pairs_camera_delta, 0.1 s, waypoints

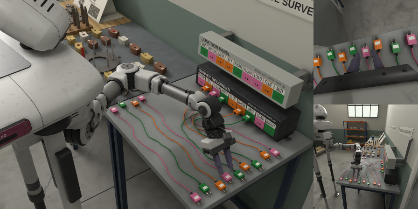R 237 218 1195, 28 94 19, -83 34 -44, 34. Base. Camera 941, 0 -80 -60

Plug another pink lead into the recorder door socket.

position x=+3 y=+16 z=+8 rotation rx=-0.2 ry=-0.6 rz=-0.4 | base forward=+0 left=-1 turn_left=+0.0
